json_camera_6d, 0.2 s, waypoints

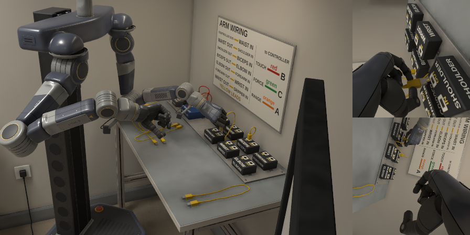R -24 50 1247, 79 61 1, 30 -41 86, 23, tips 16 20 106, 16 74 107, 7 43 74, -10 40 66, -22 39 60. L 215 38 1681, 67 50 55, -42 -35 84, 4, tips 18 -32 107, 20 -58 109, 7 -45 63, -10 -43 56, -22 -42 51. Base. Camera 1637, 3 -90 -43
{"right": {"position": [-0.024, 0.050, 1.247], "rotation": [-0.533, 0.679, 0.506, 0.301, -0.406, 0.863], "gripper": 0.023, "thumb": [0.016, 0.020, 0.106], "index": [0.016, 0.074, 0.107], "middle": [0.007, 0.043, 0.074], "ring": [-0.010, 0.040, 0.066], "little": [-0.022, 0.039, 0.060]}, "left": {"position": [0.215, 0.038, 1.681], "rotation": [-0.610, 0.792, 0.018, -0.425, -0.346, 0.837], "gripper": 0.004, "thumb": [0.018, -0.032, 0.107], "index": [0.020, -0.058, 0.109], "middle": [0.007, -0.045, 0.063], "ring": [-0.010, -0.043, 0.056], "little": [-0.022, -0.042, 0.051]}, "base": [0.000, 0.000, 0.000]}

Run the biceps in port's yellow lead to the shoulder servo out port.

{"right": {"position": [-0.024, 0.051, 1.247], "rotation": [-0.533, 0.679, 0.505, 0.301, -0.406, 0.863], "gripper": 0.024, "thumb": [0.016, 0.020, 0.106], "index": [0.016, 0.074, 0.108], "middle": [0.007, 0.043, 0.074], "ring": [-0.010, 0.040, 0.066], "little": [-0.022, 0.039, 0.060]}, "left": {"position": [0.215, 0.038, 1.681], "rotation": [-0.611, 0.791, 0.018, -0.425, -0.347, 0.836], "gripper": 0.000, "thumb": [0.020, -0.045, 0.100], "index": [0.021, -0.044, 0.100], "middle": [0.007, -0.045, 0.063], "ring": [-0.010, -0.042, 0.056], "little": [-0.022, -0.042, 0.051]}, "base": [0.000, 0.000, 0.000]}
